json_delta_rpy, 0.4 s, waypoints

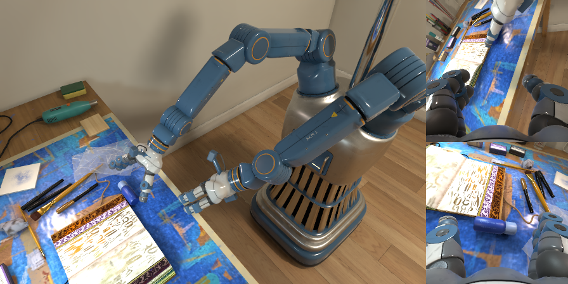R 799 -192 66, 82 0 -57, 9 -99 13, 115, tips 0 -72 116, 15 70 117, -15 70 117. L 689 -8 101, 59 -57 -57, -81 -39 -44, 77, tips 0 50 116, 15 -49 118, -15 -49 118. Camera 900 357 718, -42 -56 -71, -78 62 -3

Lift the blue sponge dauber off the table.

{"right": {"position": {"x": 13.5, "y": -2.1, "z": -25.2}, "grip": 0.84, "thumb": {"thumb_x": 0.0, "thumb_y": 12.8, "thumb_z": 0.3}, "index": {"index_x": 0.0, "index_y": -12.4, "index_z": 0.3}, "middle": {"middle_x": 0.0, "middle_y": -12.4, "middle_z": 0.3}}, "left": {"position": {"x": 0.0, "y": -0.1, "z": -0.3}, "grip": 0.68, "thumb": {"thumb_x": 0.0, "thumb_y": 0.3, "thumb_z": 0.0}, "index": {"index_x": 0.0, "index_y": -0.4, "index_z": 0.0}, "middle": {"middle_x": 0.0, "middle_y": -0.4, "middle_z": 0.0}}}
